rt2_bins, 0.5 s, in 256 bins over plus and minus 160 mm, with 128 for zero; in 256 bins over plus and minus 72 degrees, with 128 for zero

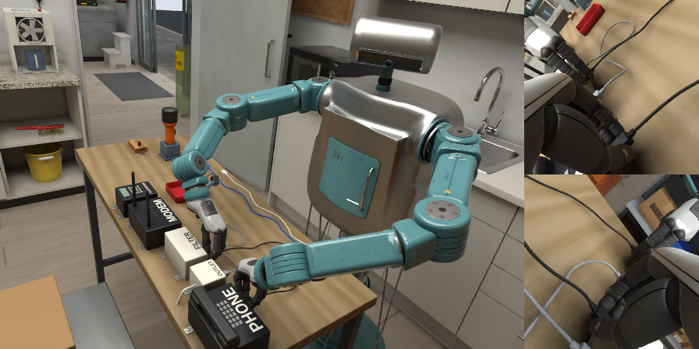R 568 -26 896, 11 6 -99, -10 99 5, 12, tips 18 34 124, 21 62 125, 3 60 126. L 568 153 895, 8 -6 -99, 6 100 -6, 12, tips 17 -33 124, 20 -61 125, 5 -60 125. Base. Camera 942 631 1520, -55 -70 -46, -82 57 10

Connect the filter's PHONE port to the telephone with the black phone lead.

0 120 128 127 126 125 132 209 127 125 128 128 129 128 129 130 128 119 129 127 130 122 121 210 127 130 128 129 128 128 127 126 128 128 128 128
